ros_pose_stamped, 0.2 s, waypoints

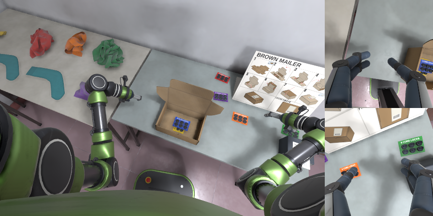R 503 -518 891, 37 -10 -92, -44 -90 -8, 99, tips 0 -59 145, 12 57 146, -12 58 146. L 501 239 914, 34 -15 -93, -5 -99 14, 39, tips 0 29 145, 12 -28 147, -12 -27 146. Base. Camera 96 10 1642, 46 8 -89, 17 -99 0
right_pose: {position: {x: 0.5025, y: -0.5185, z: 0.8910}, orientation: {x: 0.953, y: -0.228, z: 0.197, w: 0.005}}
right_gripper: {position: 0.0994}
right_thumb: {thumb_x: 0.0000, thumb_y: -0.0587, thumb_z: 0.1451}
right_index: {index_x: 0.0115, index_y: 0.0574, index_z: 0.1464}
right_middle: {middle_x: -0.0115, middle_y: 0.0581, middle_z: 0.1465}
left_pose: {position: {x: 0.5015, y: 0.2387, z: 0.9144}, orientation: {x: 0.982, y: -0.011, z: 0.174, w: 0.072}}
left_gripper: {position: 0.0394}
left_thumb: {thumb_x: 0.0000, thumb_y: 0.0290, thumb_z: 0.1452}
left_index: {index_x: 0.0115, index_y: -0.0276, index_z: 0.1469}
left_middle: {middle_x: -0.0115, middle_y: -0.0274, middle_z: 0.1463}
base: {forward: 0.0000, left: 0.0000, turn_left: 0.000}

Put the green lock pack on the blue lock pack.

right_pose: {position: {x: 0.5050, y: -0.5751, z: 0.8709}, orientation: {x: 0.961, y: -0.180, z: 0.206, w: 0.030}}
right_gripper: {position: 0.1001}
right_thumb: {thumb_x: 0.0000, thumb_y: -0.0590, thumb_z: 0.1451}
right_index: {index_x: 0.0115, index_y: 0.0575, index_z: 0.1459}
right_middle: {middle_x: -0.0115, middle_y: 0.0584, middle_z: 0.1465}
left_pose: {position: {x: 0.5017, y: 0.2383, z: 0.9143}, orientation: {x: 0.982, y: -0.011, z: 0.174, w: 0.072}}
left_thumb: {thumb_x: 0.0000, thumb_y: 0.0289, thumb_z: 0.1453}
left_index: {index_x: 0.0115, index_y: -0.0272, index_z: 0.1468}
left_middle: {middle_x: -0.0115, middle_y: -0.0269, middle_z: 0.1462}
base: {forward: 0.0002, left: -0.0001, turn_left: 0.000}
